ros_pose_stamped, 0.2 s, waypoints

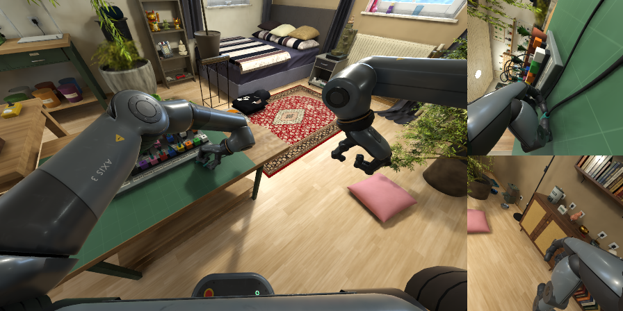R 391 -338 193, 0 -1 -100, -57 -82 1, 28, tips 17 16 107, 27 77 109, 6 44 74, -13 41 66. L 553 110 4, -35 43 -83, -60 -79 -16, 0, tips 17 -34 107, 25 -57 108, 6 -44 74, -13 -40 66. Base. Head -1 47. Camera 129 -2 528, 68 -2 -74, -3 -100 0
right_pose: {position: {x: 0.3912, y: -0.3375, z: 0.1934}, orientation: {x: 0.954, y: -0.299, z: 0.001, w: 0.005}}
right_gripper: {position: 0.0279}
right_thumb: {thumb_x: 0.0170, thumb_y: 0.0159, thumb_z: 0.1075}
right_index: {index_x: 0.0267, index_y: 0.0767, index_z: 0.1091}
right_middle: {middle_x: 0.0056, middle_y: 0.0439, middle_z: 0.0744}
right_ring: {ring_x: -0.0131, ring_y: 0.0405, ring_z: 0.0664}
left_pose: {position: {x: 0.5527, y: 0.1098, z: 0.0038}, orientation: {x: -0.914, y: 0.283, z: 0.243, w: 0.162}}
left_gripper: {position: 0.0003}
left_thumb: {thumb_x: 0.0174, thumb_y: -0.0336, thumb_z: 0.1068}
left_index: {index_x: 0.0249, index_y: -0.0572, index_z: 0.1081}
left_middle: {middle_x: 0.0056, middle_y: -0.0437, middle_z: 0.0738}
left_ring: {ring_x: -0.0131, ring_y: -0.0402, ring_z: 0.0662}
base: {forward: 0.0000, left: 0.0000, turn_left: 0.000}
head: {pan: -0.026, tilt: 0.828}

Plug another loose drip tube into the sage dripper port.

right_pose: {position: {x: 0.3914, y: -0.3374, z: 0.1934}, orientation: {x: 0.954, y: -0.299, z: 0.001, w: 0.005}}
right_gripper: {position: 0.0281}
right_thumb: {thumb_x: 0.0176, thumb_y: 0.0154, thumb_z: 0.1074}
right_index: {index_x: 0.0264, index_y: 0.0763, index_z: 0.1090}
right_middle: {middle_x: 0.0056, middle_y: 0.0439, middle_z: 0.0746}
right_ring: {ring_x: -0.0132, ring_y: 0.0405, ring_z: 0.0666}
left_pose: {position: {x: 0.5523, y: 0.1095, z: 0.0028}, orientation: {x: -0.913, y: 0.283, z: 0.244, w: 0.162}}
left_gripper: {position: 0.0000}
left_thumb: {thumb_x: 0.0193, thumb_y: -0.0478, thumb_z: 0.0992}
left_index: {index_x: 0.0239, index_y: -0.0436, index_z: 0.0994}
left_middle: {middle_x: 0.0056, middle_y: -0.0436, middle_z: 0.0714}
left_ring: {ring_x: -0.0131, ring_y: -0.0402, ring_z: 0.0637}
base: {forward: -0.0001, left: 0.0000, turn_left: 0.000}
